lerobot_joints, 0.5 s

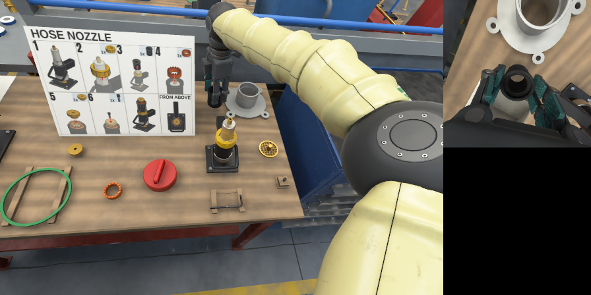R joints 120 37 39 64 -54 -74 -87, 924 -452 94, 1 -1 -100, -99 -15 0, 55. Torso joints 552. Camera 402 -284 599, 50 -22 -84, -24 -96 11
{"j1.pos": 120.2, "j2.pos": 36.6, "j3.pos": 38.5, "j4.pos": 64.2, "j5.pos": -53.9, "j6.pos": -74.4, "j7.pos": -86.9, "grip.pos": 49, "t1.pos": 552.4}

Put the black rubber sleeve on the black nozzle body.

{"j1.pos": 128.2, "j2.pos": 39.5, "j3.pos": 41.2, "j4.pos": 67.7, "j5.pos": -55.8, "j6.pos": -82.6, "j7.pos": -105.9, "grip.pos": 40, "t1.pos": 554.1}
